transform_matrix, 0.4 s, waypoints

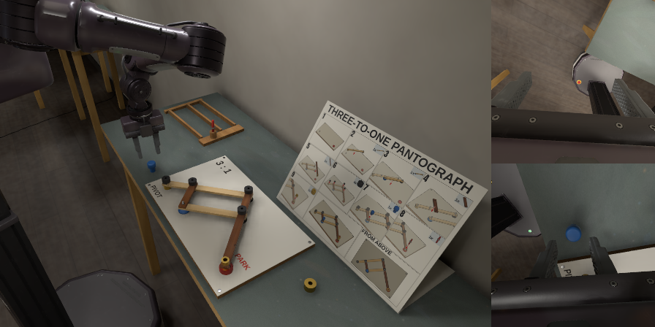R 312 -141 75, 0 0 -100, 90 -45 0, 43. L 429 293 354, 0 0 -100, 0 -100 0, 110. Base. Camera -227 -935 704, 63 50 -60, 61 -79 -1
right matrix: 0.446 0.895 0.001 0.312 0.895 -0.446 -0.004 -0.141 -0.003 0.003 -1.000 0.075; gripper: 0.043
left matrix: 1.000 0.000 -0.002 0.429 0.000 -1.000 -0.001 0.293 -0.002 0.001 -1.000 0.354; gripper: 0.110
base: 0.000 0.000 0.000

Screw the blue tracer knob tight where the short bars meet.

right matrix: 0.446 0.895 0.002 0.313 0.895 -0.446 0.002 -0.140 0.002 0.001 -1.000 0.031
left matrix: 1.000 0.000 -0.002 0.429 0.000 -1.000 0.001 0.293 -0.002 -0.001 -1.000 0.354
